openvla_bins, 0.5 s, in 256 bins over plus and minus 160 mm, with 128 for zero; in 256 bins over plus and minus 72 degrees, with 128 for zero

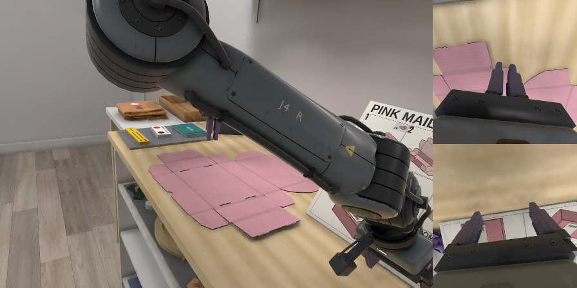R 304 220 532, 41 73 54, -50 -32 81, 90. L -14 -28 1072, -11 92 37, 97 2 25, 13. Base. Camera 402, 6 -94 -34

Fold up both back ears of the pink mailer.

143 136 123 128 128 128 243 128 128 128 128 128 128 35 128 128 128
